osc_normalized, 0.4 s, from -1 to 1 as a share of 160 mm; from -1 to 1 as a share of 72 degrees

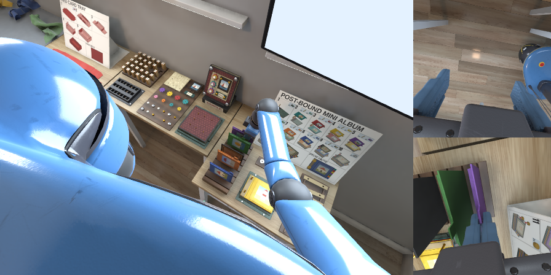R 550 110 147, 0 13 -99, 100 2 0, 5. L 258 698 200, 0 0 -100, 0 -100 0, 94. Base. Camera 85 35 938, 40 25 -88, 54 -84 0

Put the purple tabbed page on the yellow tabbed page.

[-0.002, -0.015, 0.216, 0.000, 0.000, 0.000, 1.00, 0.000, 0.000, 0.000, 0.000, 0.000, 0.000, -1.00, 0.000, 0.000, 0.000]
